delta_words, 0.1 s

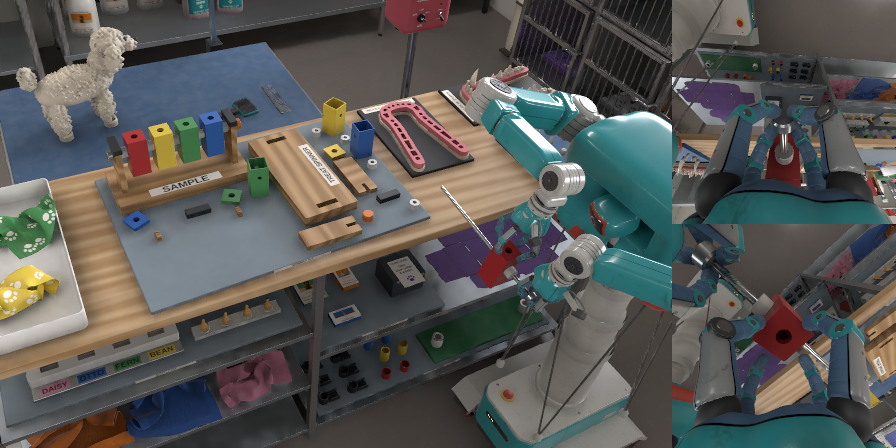R 455 1069 1079, -27 96 4, -52 -18 84, 57, tips 0 -35 123, 35 0 123, 0 35 123, -35 0 123. L 501 1135 985, -18 94 29, -27 24 -93, 16, tips 0 14 121, 14 0 122, 0 -15 122, -15 0 122. Base. Camera 1256, 4 69 73, 100 -6 0

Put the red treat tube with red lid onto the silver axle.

R left 9 up 17 away 23 cw 1 tipright 1 open 1t500500500i500500500m500501500r500500500 L up 1 tipaway 1 close 15t500475483i463492469m499538464r541495452 B500500500
